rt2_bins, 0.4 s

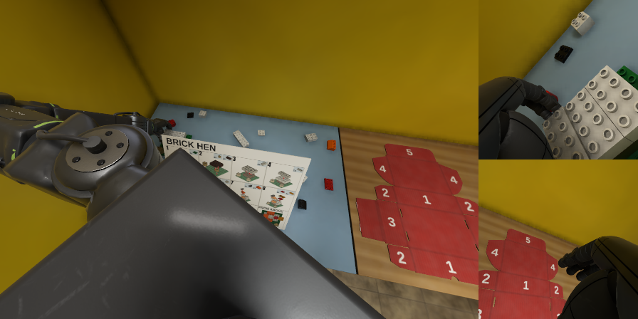R 461 -332 1262, 0 0 -100, 100 0 0, 81, tips 13 -10 103, 18 89 104, 3 90 105, -11 90 102, -24 88 86. L 231 584 889, -4 7 -100, -86 -51 0, 59, tips 13 -5 105, 20 -76 105, 5 -76 105, -9 -35 47, -18 -35 43. Base. Head 40 61. Camera 101 43 1488, 37 31 -88, 65 -76 0

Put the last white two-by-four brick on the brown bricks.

0 128 128 128 128 128 128 0 128 128 128 128 128 128 128 128 128 128 128 128 128 128 128 128 128 128 123 126 130 114 128 128 128 128 128 128 128 128 128 128 128 128 128 128 128 128 128 128 128 128
